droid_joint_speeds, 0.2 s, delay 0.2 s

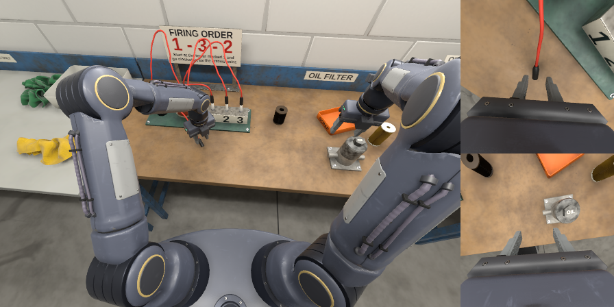R joints -32 24 -63 95 8 56 -21, 459 -381 208, 15 -2 -99, -17 -99 0, 66. L joints -8 50 5 85 -36 51 69, 548 121 53, 7 5 -100, 56 -83 0, 36. Torso joints 558. Base. Head 0 56. Camera 44 -1 699, 55 0 -83, 0 -100 0

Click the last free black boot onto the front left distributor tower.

[-0.02, 0.00, 0.00, 0.00, 0.00, 0.00, 0.02, 0.40, 0.00, 0.00, 0.00, 0.00, 0.00, 0.00, 0.00, 0.67, 0.000, 0.000, 0.000, 0.00, 0.00, 0.00]
